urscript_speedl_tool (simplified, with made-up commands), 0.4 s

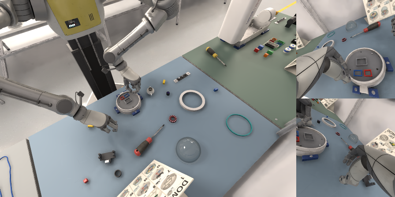R -221 666 315, 13 99 -1, 96 -13 -25, 44, tips 14 21 134, 25 81 135, 7 81 135, -11 44 71. L -117 665 532, -5 99 -11, -90 0 43, 0, tips 18 -40 122, 20 -59 124, 7 -47 80, -11 -43 71. Base. Camera 705, -3 81 59, 100 4 0

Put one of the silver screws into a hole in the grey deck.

right: speedl(in_tool([0.000, 0.000, 0.000, 0.00, 0.00, 0.00]), a=5)
right: rq_move(146)
right: set_thumb([0.000, 0.000, 0.000])
right: set_index([0.000, 0.000, 0.000])
right: set_middle([0.000, 0.000, 0.000])
right: set_ring([0.000, 0.000, 0.000])
left: speedl(in_tool([0.000, 0.000, 0.000, 0.00, 0.00, 0.00]), a=5)
left: rq_move(255)
left: set_thumb([-0.002, -0.007, -0.006])
left: set_index([-0.001, 0.006, -0.003])
left: set_middle([0.000, 0.000, -0.011])
left: set_ring([0.000, 0.000, -0.006])
set_base([0.000, 0.000, 0.000])
